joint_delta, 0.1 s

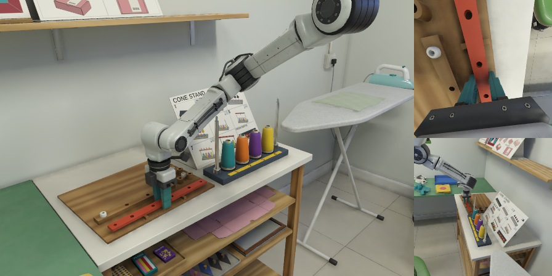R joints 28 61 -118 93 58 -68 5, 777 151 823, 0 0 -100, -96 28 0, 27. Torso joints 585. Base. Camera 218 852 1396, 45 -81 -38, -88 -48 -2

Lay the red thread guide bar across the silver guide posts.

R503516500521509493509494 T498 B500500500
